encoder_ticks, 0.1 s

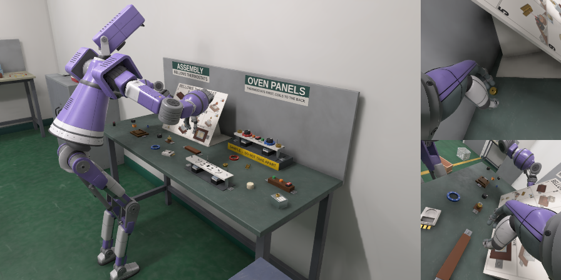R joints 53 67 -33 103 104 -77 -68, 406 -272 907, 0 0 -100, 0 100 0, 37, tips 15 21 124, 24 73 125, 6 73 125, -10 40 66. L joints 67 35 -43 79 62 -59 -24, 600 170 848, 6 3 -100, -70 72 -2, 35, tips 15 -22 124, 24 -72 125, 6 -72 125, -10 -40 66. Torso joints 447. Base. Camera -566 -1580 1493, 60 71 -37, 76 -65 0
2649,2806,1669,3222,3227,1173,1270,37,15,21,124,24,73,125,6,73,125,-10,40,66,2813,2451,1560,2950,2757,1380,1779,35,15,-22,124,24,-72,125,6,-72,125,-10,-40,66,447,0,0,2048

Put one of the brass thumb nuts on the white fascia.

2648,2807,1670,3222,3228,1173,1270,37,15,20,124,24,73,125,6,73,125,-10,40,66,2849,2405,1553,2850,2793,1389,1681,34,15,-22,124,24,-71,125,6,-72,125,-10,-40,67,447,0,0,2048
